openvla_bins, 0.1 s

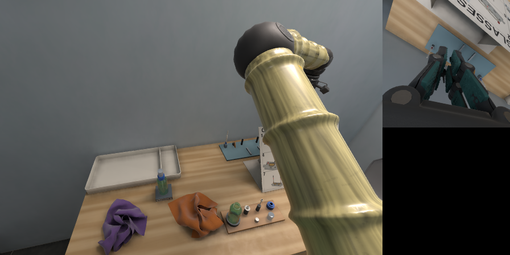R 500 -92 789, -2 78 63, -87 29 -40, 10. Base. Camera 677, 0 -81 -59

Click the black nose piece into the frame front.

132 129 112 128 102 109 1 128 128 128
